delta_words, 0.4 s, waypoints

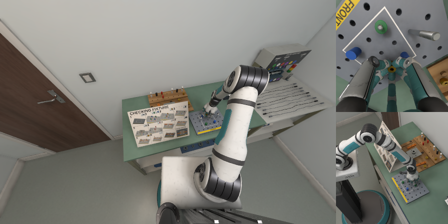R 345 821 570, -3 100 5, -22 -5 97, 13, tips 0 -15 145, 14 -5 145, 8 11 145, -8 11 145, -14 -5 145. Base. Camera 861, 0 81 59, 100 0 0

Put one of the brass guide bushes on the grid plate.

R left 1 down 19 near 2 tipaway 0 open 1t500522485i469510476m481473474r519474475l531510475 B500500500
